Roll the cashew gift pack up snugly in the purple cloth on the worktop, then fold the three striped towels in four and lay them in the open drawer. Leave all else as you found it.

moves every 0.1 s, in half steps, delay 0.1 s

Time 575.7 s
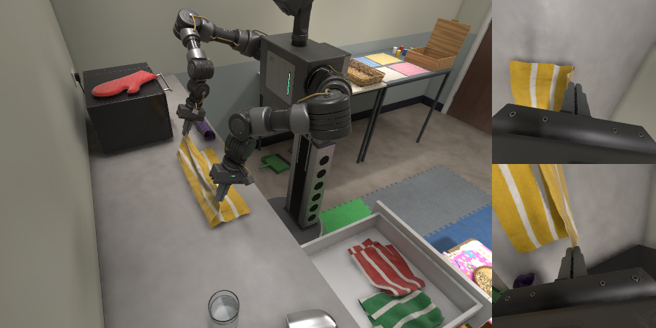C539 R438676526465592484416462461002e444578585 L482676427466593484416462461002e556588411

R529518513496500506500 L529518513498500505500
R532522515496500506500 L532522515498500505500
R535524516498500505500 L535524516496500506500
R537526517498500505500 L536526518496500506500
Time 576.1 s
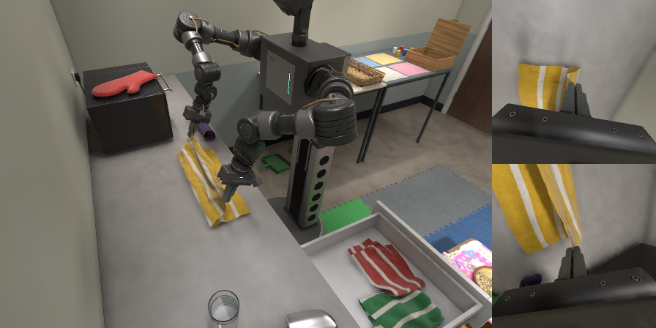C539 R443680529462591482417458462002e444580583 L487680429463591483417459462002e560591410

R535526516497500508500e512512465 L533526517497500508500e522532489
R532530515497500508500e513514463 L529528514497500508500e521536488
R529532513496500506500 L529532513
R529534513498500505500 L529534513498500505500
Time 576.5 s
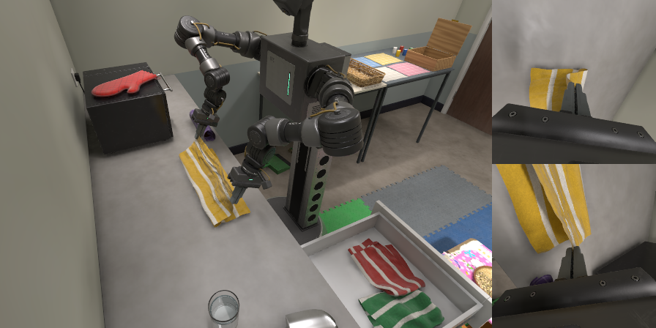C539 R451686532458589480420454462002e446583576 L495686433458588480420453463002e564597408

R526536512498500505500 L527536514496500506500
R524536513496500506500 L524536513496500506500
R524538513496500506500 L523538511496500506500
R523538511498500505500 L521538510498500505500
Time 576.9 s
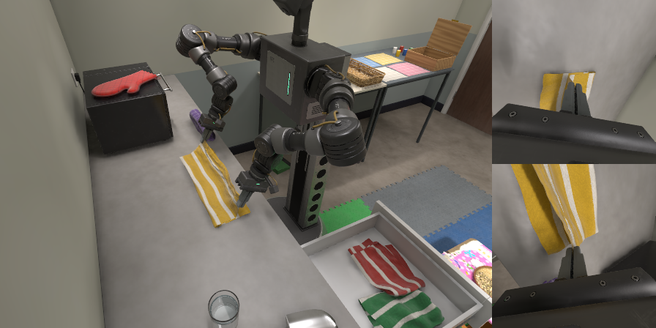C539 R456693535455587479422450464002e448589569 L500693435455587479422450463002e566603406

R517534507500500504500 L518534509
R512530505499500503500 L514530506499500503500
R507524505499500503500 L509524505
R504518504 L506516504499500503500
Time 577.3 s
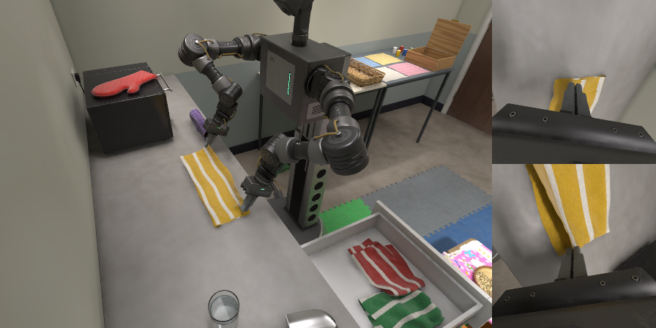C539 R459699536453585478423448464002e451596562 L503699436453585478423448464002e569610406

R504508503
L501502502
hold
R500500500
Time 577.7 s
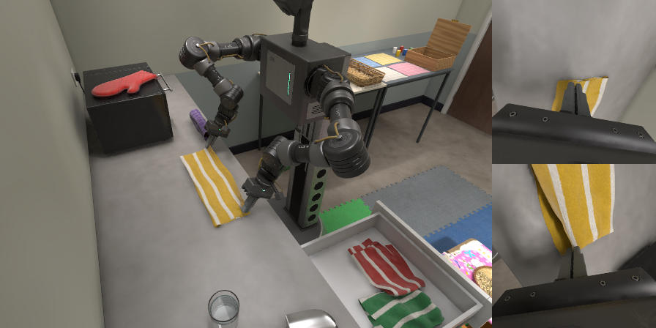C539 R460702536452585478423447464002e451599561 L504702437452585478423447464002e570612405

hold
R500500500500500500522 L500500500500500500522
hold
hold
hold
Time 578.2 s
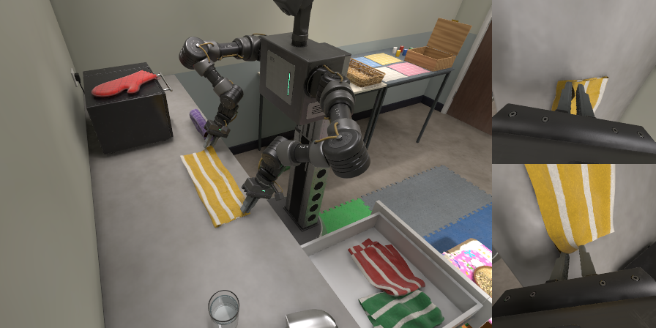C539 R460702536452585478423447464024e451599561 L504702437452585478423447464018e570612405

hold
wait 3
R498500505 L504500498
R496498511 L505498493
R494496519 L510496484
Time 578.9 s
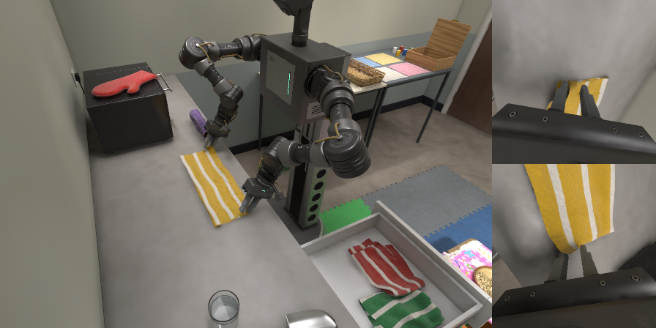C539 R460702537452585478423447464024e451599561 L504702436452585478423447464024e570612405

R494492523 L514492478
R495486527e499482507 L518486478
R499476521e501472506 L516478483
R502468517e504466504 L516472488
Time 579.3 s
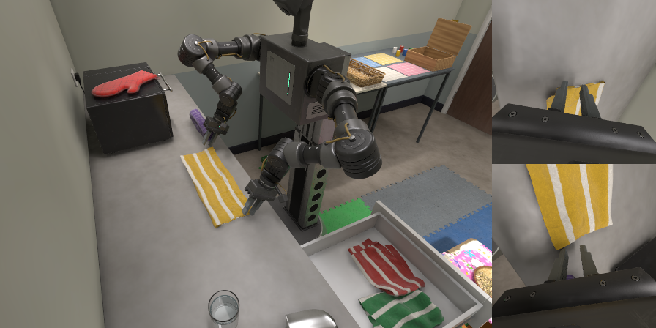C539 R459700541452585478423447464024e450597563 L507700432452585478423447464024e577612405

R503464514 L514470488
R504468513 L514474493
R503476510 L511478495
R503484505 L507486496
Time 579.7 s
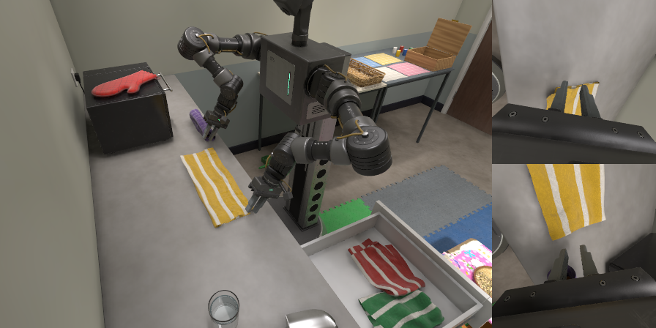C539 R459693544452585478423447464024e451590564 L510694430452585478423447464024e584609405

hold
hold
hold
R499494503 L494494505500504496540
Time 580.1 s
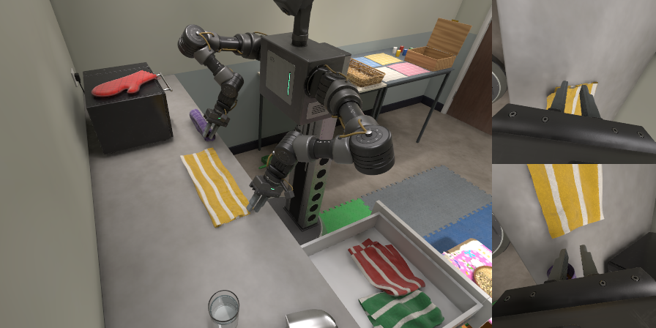C539 R459692544452585478423447464024e451588564 L510693430452585478423447464024e585609405

R500484504501498497500 L489488510499508494540
R498474505503496496500 L484480517499514489540
R495466507504496496500 L480474523497518486540e445460505
R495458509507496492500 L476468528497522479540
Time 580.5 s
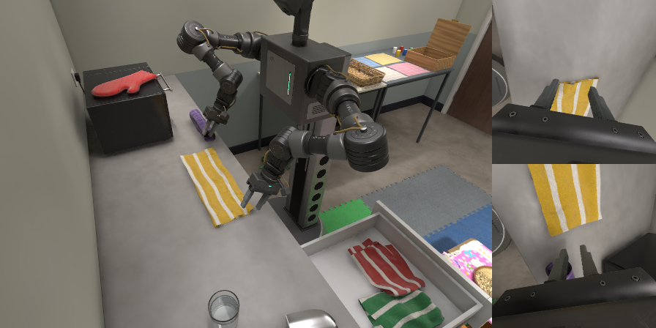C539 R459689545453586478423449462024e450585567 L509691432454587480419450468057e581606405

R496450511509494491500 L473462531497526477529
R495448513509492491500 L470460535497528475500
R495448518509490491500 L469458536497530475500
R496454529508490489500 L470460535497530477500
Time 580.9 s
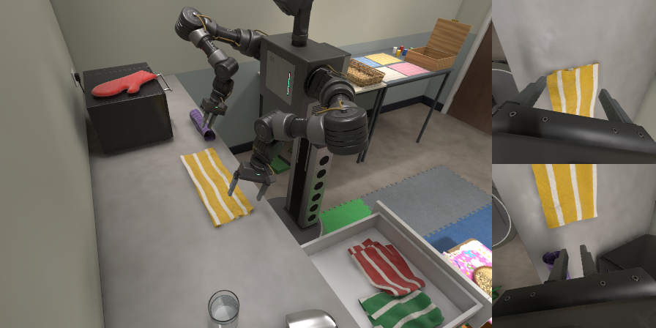C539 R458678547460590482422456456024e448575579 L503683439466593486408464487100e567596407

R496460538510488488500 L469464536497530477500
R496468546510486488500 L468478538497532481500
R498472550510486488500 L464490540499536485500
R500476554510486488500 L465500542499536489500e447486524
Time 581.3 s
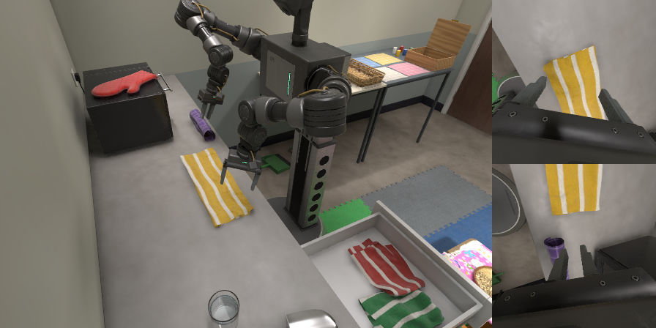C539 R458671555468593484423465446024e445568595 L496677446477597490403478508100e553587413

R499476552512486488500 L466502539500536491500e450490525
R499476552512486488500 L466502539500536491500e449492527
R499474552510486488500 L467504541500536491500
R497476553510486488500e509486581 L465504542500538491500
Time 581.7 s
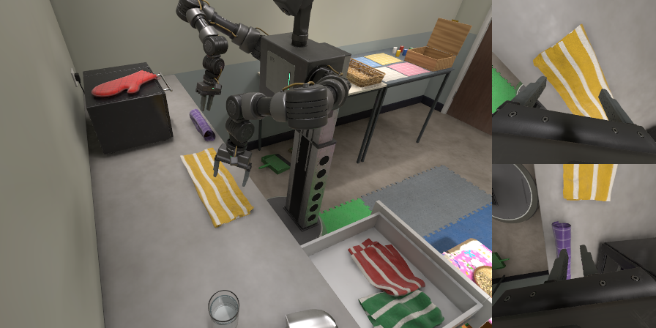C539 R457666566477597489427475437024e444566613 L489678454482598495407485532100e543585418

R496480555510486488500e511490577 L467502541500536491500
R496484555510486488500 L467502541499536489500
R496488555508484489500 L468502538497536490500
R495492558506484490500e517498570 L466502539498538492500
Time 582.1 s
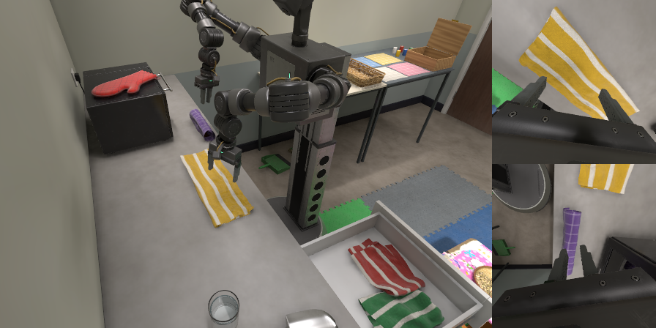C539 R457662575485599493431484429024e446564629 L483678461488599498415490552100e533585424

R495496558505486493500e521492565 L466502539500536491500
R495494558505486493500e521498565 L467504541500536491500
R497494557505486493500 L468504540500536491500
R495494558506486490500 L466506539500538491500
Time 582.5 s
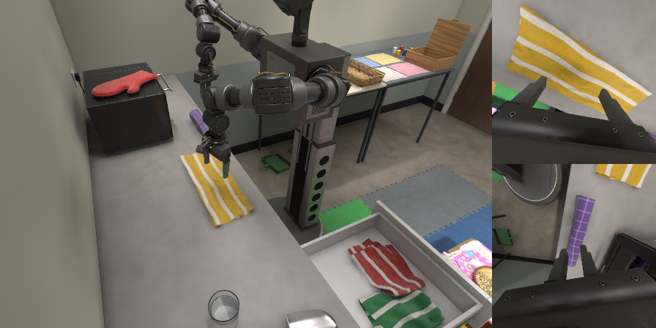C539 R456661588492600495439492421024e449564643 L476679470495600500433496575100e522584432

R495496558506486490500 L466512539498536492500
R495496549505488493500 L471526537499530494500
R496496542504488496500 L477540531498522496500
R497496530504492496500 L486540520500516500500
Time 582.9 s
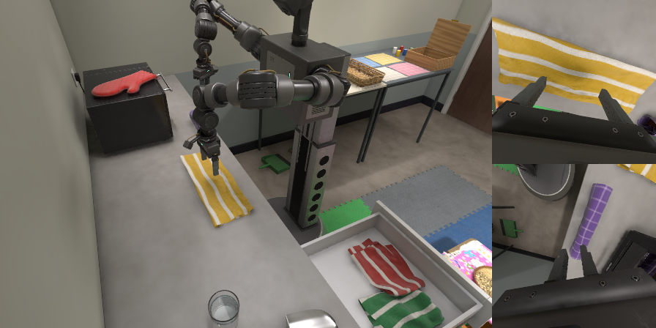C539 R455660599498600498447498415024e452567656 L469683478500600500452500588100e513586441

R499496521503494496500 L491532513501510502500
R499498512 L494518505
L499506503500502500500
hold
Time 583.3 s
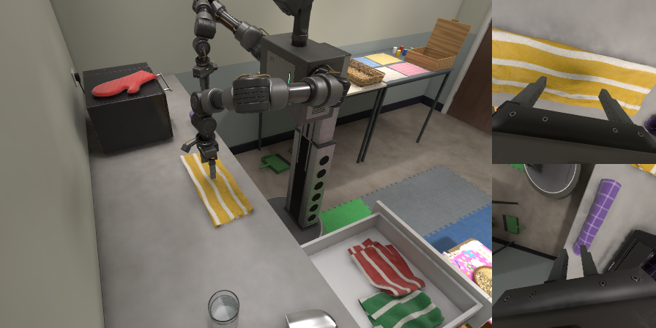C539 R454659603500600500450500413024e454569661 L468688480500600500458500591100e509590444

hold
hold
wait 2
R501500497
L500500500
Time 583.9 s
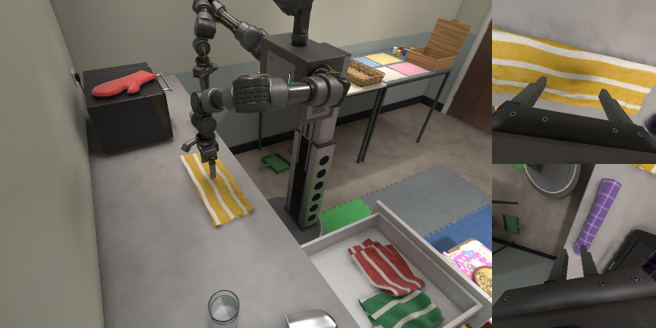C539 R454659603500600500450500414024e454569661 L468688480500600500458500591100e509590444

hold
hold
L500506500
L500512500
L503518501
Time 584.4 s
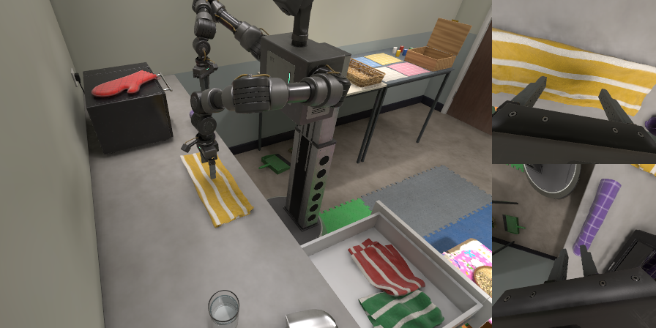C539 R454659602500600500450500414024e454569660 L468689480500600500458500591100e509590444

L503524501e494510505
L503534501
L501540502
L503542501
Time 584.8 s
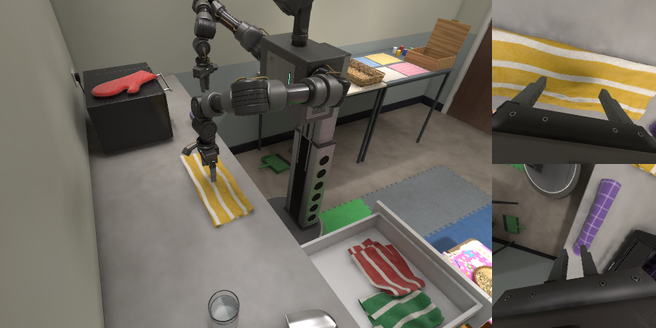C539 R454659602500600500450500414024e454569660 L468693481500600500458500591100e508593445

L503540501
L502536499
L501530502
L501522502
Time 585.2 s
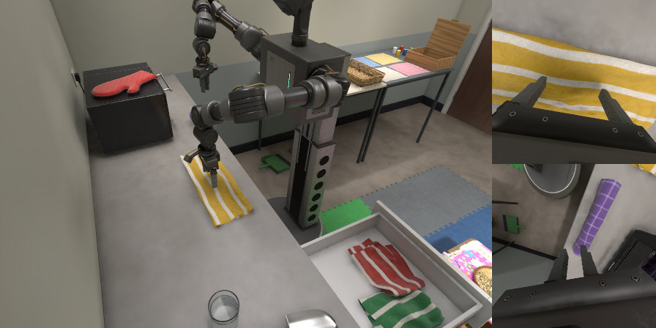C539 R454659602500600500450500414024e454569660 L468701481500600500458500591100e506599445

L501516502
hold
hold
L500500500
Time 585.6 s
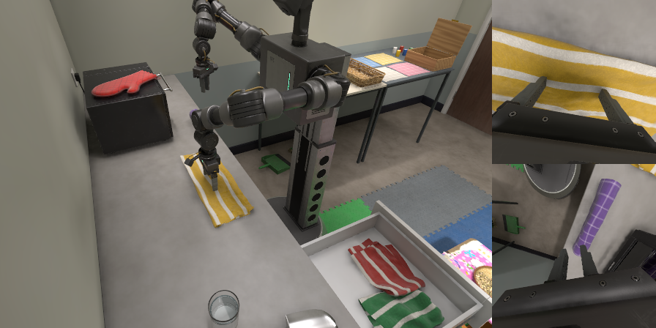C539 R454659602500600500450500414024e454569660 L469705481500600500458500591100e506602445

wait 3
L500504500
L500506500
L502508499
L502506499
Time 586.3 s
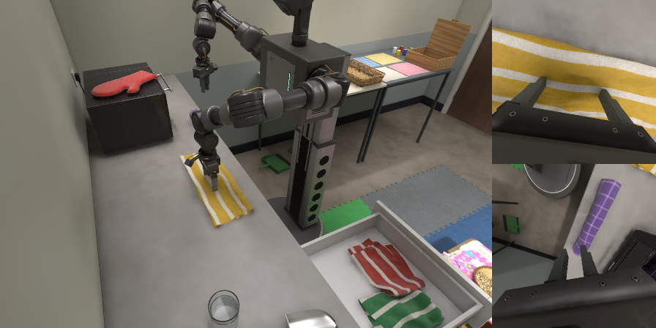C539 R454659602500600500450500414024e454569660 L468706481500600500458500591100e506602446

L500506500
L500506500
hold
hold
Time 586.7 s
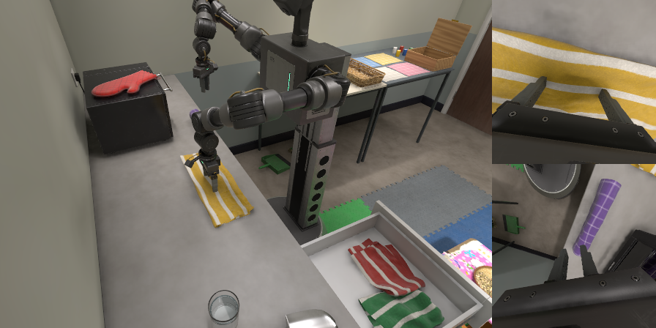C539 R455659602500600500450500414024e454569660 L468707481500600500458500591100e506603446

hold
L500504500500500500492
L500506500
hold
L502506499500500500492
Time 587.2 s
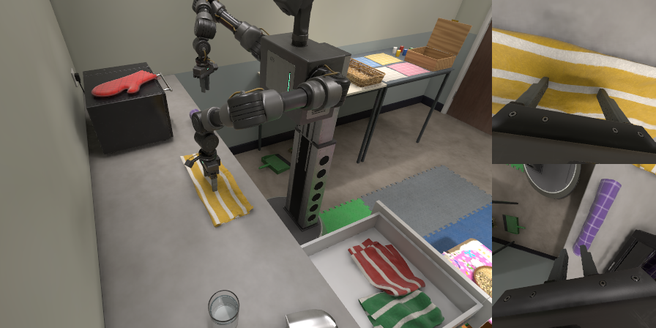C539 R455659602500600500450500414024e454569660 L468707481500600500458500591093e506603445

hold
L502506499499500498492
hold
L502506499500500500492
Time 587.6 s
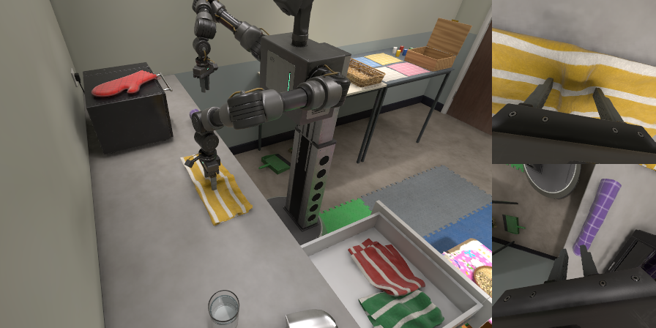C539 R455659602500600500450500414024e454569660 L468707481500600500458500591077e506603446

hold
L502506499500500500492
hold
L502508499499500498492
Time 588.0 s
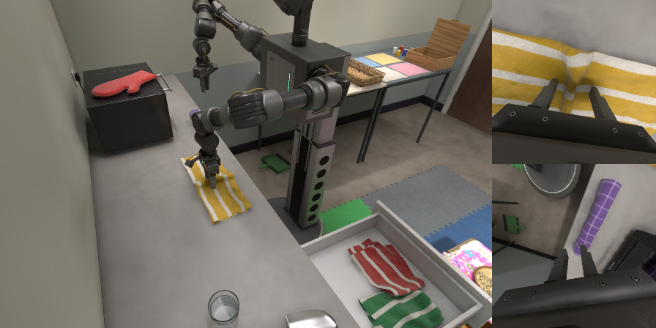C539 R455659603500600500450500414024e454569660 L468707481499600500458500591062e506603445

hold
L502506499500500500492
hold
L502506499500500500492
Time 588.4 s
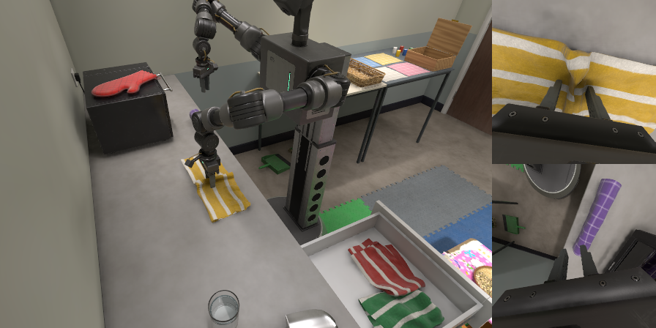C539 R455659603500600500450500414024e454569660 L468707481499600500458500591046e506603445

hold
L502506499499500498492
hold
L500508500502500499492
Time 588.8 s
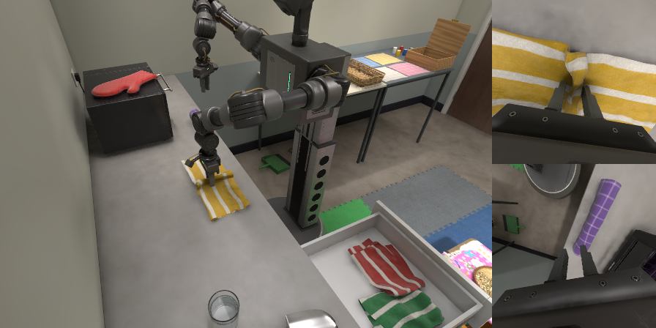C539 R455659602500600500450500414024e454569660 L468707481500600500458500591031e506603445

hold
L502506499500500500492
hold
L500506500499500498493
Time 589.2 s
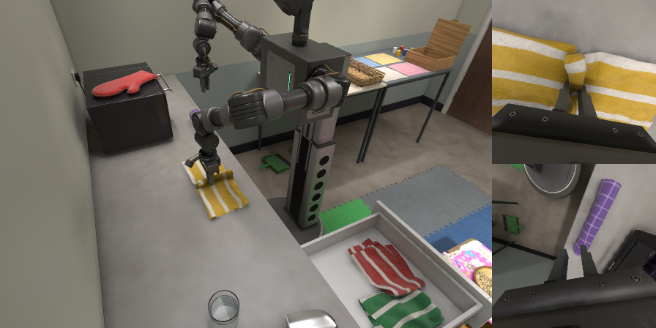C539 R455659602500600500450500414024e454569660 L468707481499600500458500591016e506603445

hold
hold
hold
L500508500502500499494
hold
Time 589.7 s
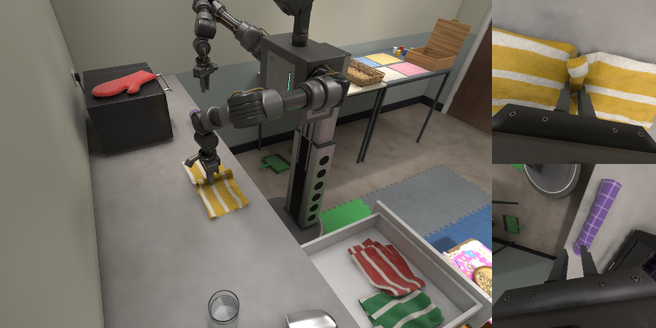C539 R455659602500600500450500414024e454569660 L468706481500600500458500591014e505603446

hold
L500506500
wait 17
L500502500501500502521
L500496500
L502496499
